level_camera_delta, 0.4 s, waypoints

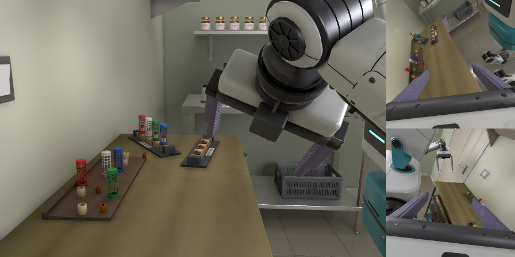R 370 -2 948, -60 38 -70, -80 -26 54, 128. L 92 137 481, -1 62 78, 90 35 -26, 128. Base. Camera 1196, 0 22 98, 100 0 0

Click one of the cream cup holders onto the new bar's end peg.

R461459527482498506500 L500500500 B500500500
